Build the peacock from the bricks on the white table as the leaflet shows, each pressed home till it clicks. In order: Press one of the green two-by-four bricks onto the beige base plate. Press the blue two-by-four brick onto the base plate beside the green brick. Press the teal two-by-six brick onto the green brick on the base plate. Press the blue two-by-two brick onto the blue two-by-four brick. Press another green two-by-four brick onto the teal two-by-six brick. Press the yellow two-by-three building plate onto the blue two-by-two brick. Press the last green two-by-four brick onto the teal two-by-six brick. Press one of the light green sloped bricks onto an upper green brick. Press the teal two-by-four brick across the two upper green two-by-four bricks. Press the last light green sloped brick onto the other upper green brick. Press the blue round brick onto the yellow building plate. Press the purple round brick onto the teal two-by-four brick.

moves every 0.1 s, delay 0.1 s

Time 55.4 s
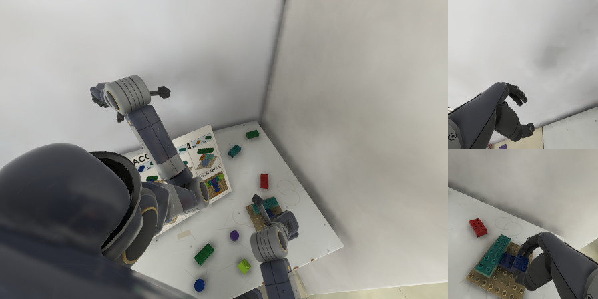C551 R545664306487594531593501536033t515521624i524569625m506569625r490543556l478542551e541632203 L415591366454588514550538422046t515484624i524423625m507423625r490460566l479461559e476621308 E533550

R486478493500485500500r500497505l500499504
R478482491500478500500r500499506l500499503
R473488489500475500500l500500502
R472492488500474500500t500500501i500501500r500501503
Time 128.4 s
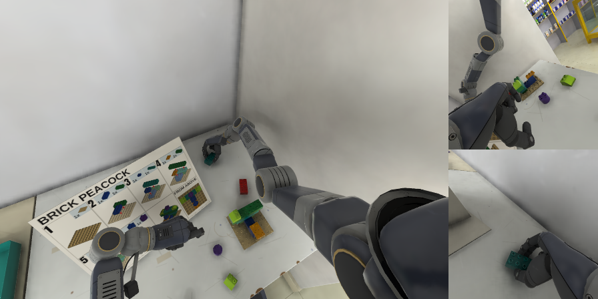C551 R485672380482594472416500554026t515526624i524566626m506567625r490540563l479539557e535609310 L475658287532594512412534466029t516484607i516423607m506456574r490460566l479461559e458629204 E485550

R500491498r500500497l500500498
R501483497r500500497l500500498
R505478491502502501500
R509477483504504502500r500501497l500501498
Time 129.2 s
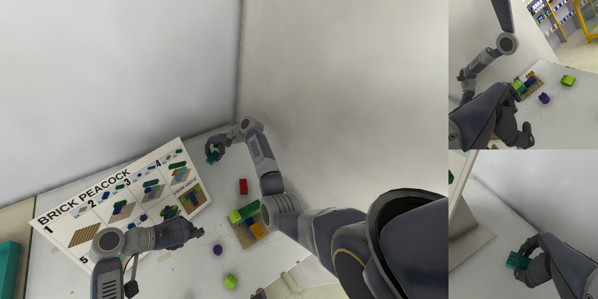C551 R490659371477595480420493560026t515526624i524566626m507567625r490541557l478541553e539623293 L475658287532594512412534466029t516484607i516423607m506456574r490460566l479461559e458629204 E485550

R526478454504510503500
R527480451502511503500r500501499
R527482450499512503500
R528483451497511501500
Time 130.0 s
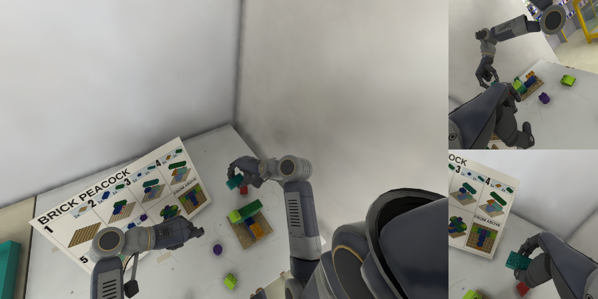C551 R512643331468594491444489582026t515526624i524566626m507567625r490542556l478542551e549633247 L475658287532594512412534466029t516484607i516423607m506456574r490460566l479461559e458629205 E485550

R520499464493507498500
R515507473494505498500
R509517484496503498500
R505522492
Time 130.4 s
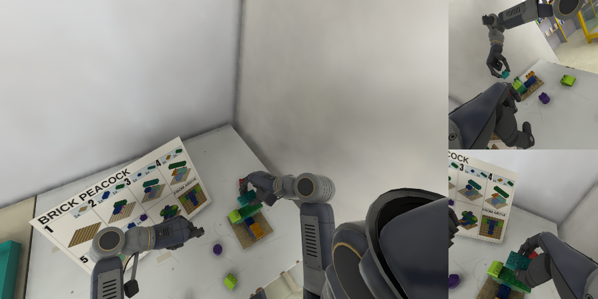C551 R521643316470594486453498589026t515526624i524566626m507567625r490542556l478542551e550629232 L475658288532594512412534466029t516484607i516423607m506456574r490460566l479461559e458629205 E485550

R502521497499500499500t504528490i497484495r500501500
R500516499
R499511500
R500506499
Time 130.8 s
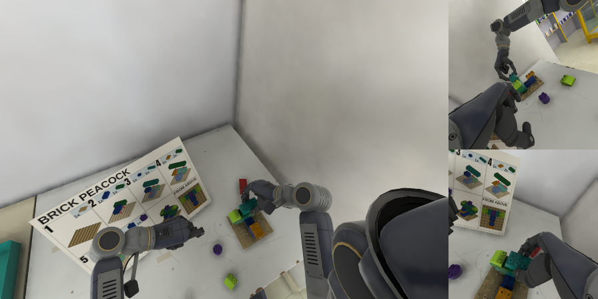C551 R522651314471594484454501589026t516526624i524566626m507567625r490543556l478542551e550627227 L475658287532594512412534466029t516484607i516423607m506456574r490460566l479461559e458629205 E485550

R500502499
hold
hold
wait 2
R497501497501499502500
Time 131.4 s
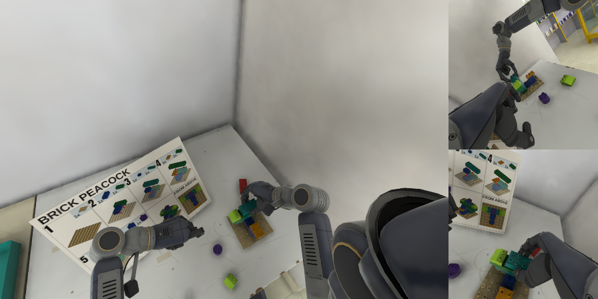C551 R522653314471594484454501589026t516526624i523566626m507567625r490543556l478542551e551627226 L475658287532594512412534466029t516484607i516423607m506456574r490460566l479461559e458629205 E485550

R495502496501499503500
R497502498
R499502500
R500502499
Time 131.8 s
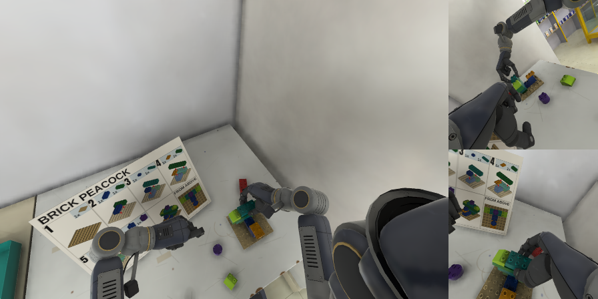C551 R521654313469594485454499589026t516526624i523566626m507567625r490543556l478542551e551626225 L475658287532594512412534466029t516484607i516423607m506456574r490460566l479461559e458629205 E485550

R499502499
R499503499
R500503499
R500502499
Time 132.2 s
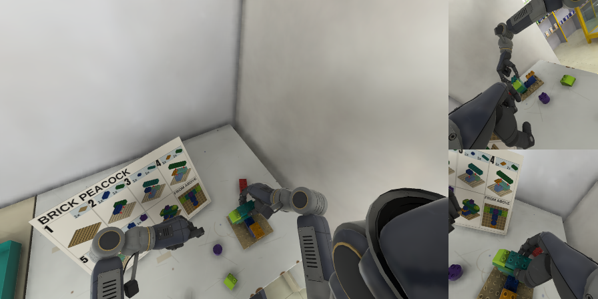C551 R520655313469594485454499589026t516526624i523566626m507567625r490543556l478542551e551626224 L475658287532594512412534466029t516484607i516423607m506456574r490460566l479461559e458629205 E485550

hold
R500501499
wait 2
R500505499t504531489i498482494m499487495
R500509499t504532488
R501511499
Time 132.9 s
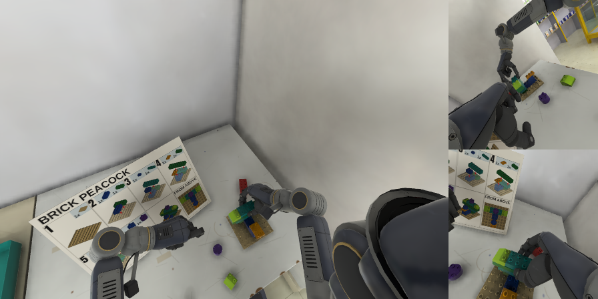C551 R520656313468594485454498589025t516526624i524566626m507566625r490543556l478542551e551626224 L475658288532594512412534466029t516484607i516423607m506456574r490460566l479461559e458629205 E485550

R500513499t503532488
R500515499t502532488m499486494
R500515499
hold
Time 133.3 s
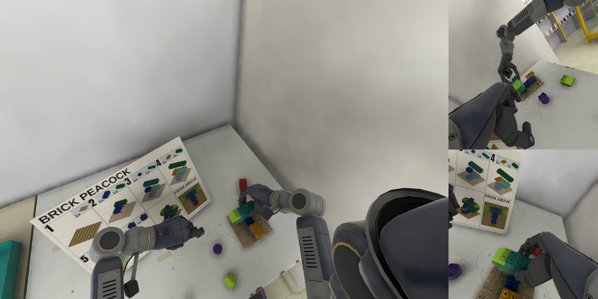C551 R520657314468594486454497589025t517525624i524566625m506566624r490543556l478542551e551626224 L475658288532594513412534467029t516484607i516423607m506456574r490460566l479461559e458629206 E485550

hold
R501510498
hold
Li500500501
Lt501502504i500497506m500500505
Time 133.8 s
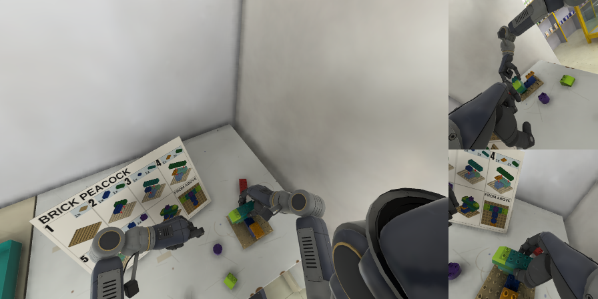C551 R520658314468594486454497589025t517525624i524565625m506566624r490543556l478542551e551626224 L475658288532594512412534466029t516484607i516423607m506456574r490460566l479461559e458629206 E485550

Lt502509512i501488514m499499521
Lt500518516i503478516m498478542
Lt496523512i505477510m500445545
Lt499518505i506486503m501446529
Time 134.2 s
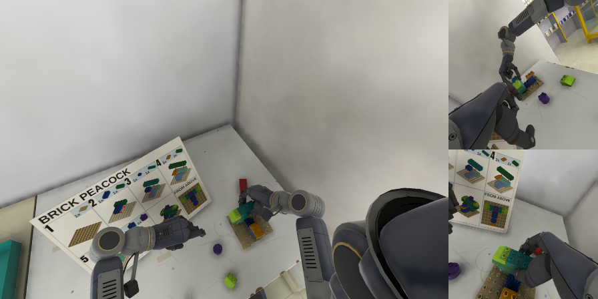C551 R520659314468594486454497589025t517525624i524565625m506566624r490543556l478542551e551626224 L475658288532594512412534466046t518492619i517409622m505454597r490460566l479461559e458629205 E485550

Lt500511500i505495500m502459509
Lt500505499i503499500m501482500
Lm500492499
Rt501525492i498487496m500490497
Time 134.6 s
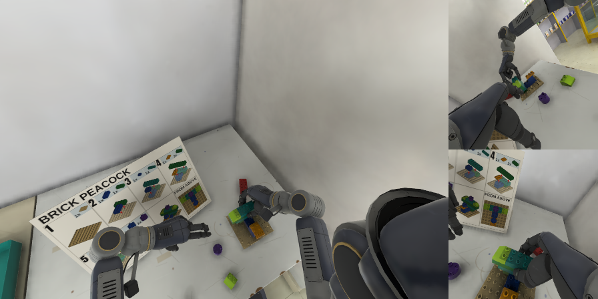C551 R520659314468594486454497589025t517525624i524565625m506566624r490543556l478542551e551626224 L475658288532594512412534466096t516512623i523395624m506397626r490460566l479461559e458629205 E485550

R501506499t500509498i499496499m500496499
R501503498t500499500i500501500m500501500
R500501498t500498500i500502500m499502500
R500498499t500497500i500503500m500503500
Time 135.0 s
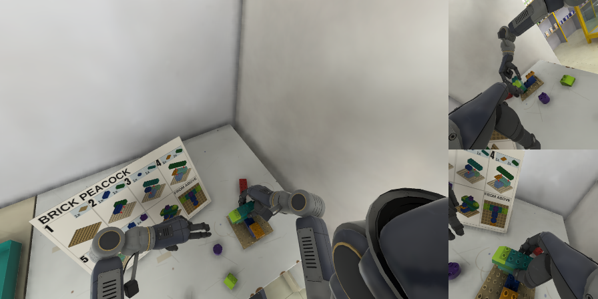C551 R521659313468594485454498589027t517524624i524567626m507567624r490543556l478542551e551626224 L475658288532594512412534466096t515512623i523394624m506394625r490460566l479461559e458629205 E485550

R500491499t500496500i500504500m500503500
R501483500501499500500t499496500i500506500m500505501r500499502l500499501
R502476506506498499500t499494500i500508500m500508501r500500504l501498505
R503472514511496498500t499496500m500506501r500499504l500499504
